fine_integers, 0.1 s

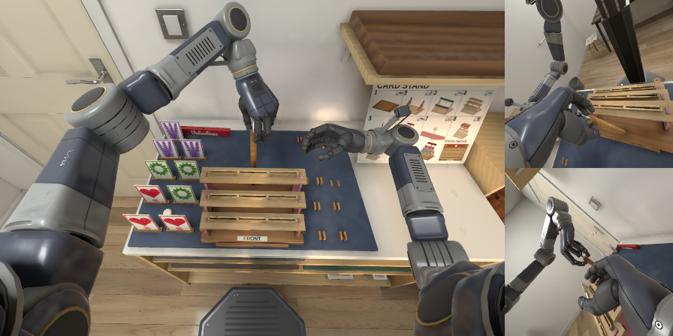R 453 -155 274, -63 78 0, 78 63 -1, 36, tips 15 21 125, 21 73 126, 4 72 126, -13 73 121, -27 74 109. L 506 -5 280, -1 0 -100, 83 56 0, 27, tips 15 -26 124, 24 -68 126, 7 -67 125, -10 -40 65, -21 -39 58. Base. Head 0 54. Camera 107 -1 682, 58 0 -82, 0 -100 0
45286,-15486,27356,-6997,-14523,-6896,3591,1505,2140,12456,2130,7259,12578,420,7204,12552,-1270,7293,12143,-2735,7448,10934,50568,-531,28023,-14694,-27719,46,2679,1496,-2577,12449,2356,-6788,12581,651,-6723,12506,-970,-4033,6482,-2128,-3904,5829,0,0,0,2,9505

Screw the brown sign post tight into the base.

45289,-15515,27355,-7001,-14526,-6893,3590,1515,2119,12458,2127,7264,12576,423,7208,12548,-1267,7246,12139,-2729,7464,10934,50599,-525,27961,-12862,-28645,9,2621,1482,-2591,12448,2357,-6686,12581,649,-6698,12502,-969,-4037,6635,-2080,-3857,5987,-3,-2,0,11,9496
